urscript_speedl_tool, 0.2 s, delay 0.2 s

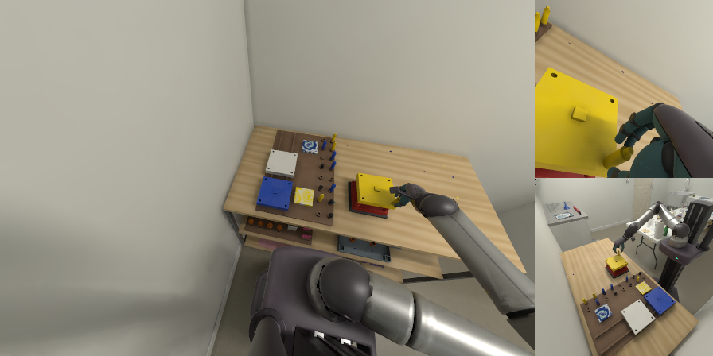R 532 656 326, 5 99 9, 51 -10 85, 30, tips 15 24 125, 23 69 126, 6 70 126, -10 40 64, -21 39 58. Base. Camera 800, 0 83 55, 100 0 0

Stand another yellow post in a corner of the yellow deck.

speedl(in_tool([0.092, -0.024, -0.094, 0.00, 0.01, -0.11]), a=5)
rq_move(176)
set_thumb([0.000, 0.000, 0.000])
set_index([0.000, 0.000, 0.000])
set_middle([0.000, 0.000, 0.000])
set_ring([0.000, 0.000, 0.005])
set_little([0.000, 0.000, 0.000])
set_base([0.000, 0.000, 0.00])
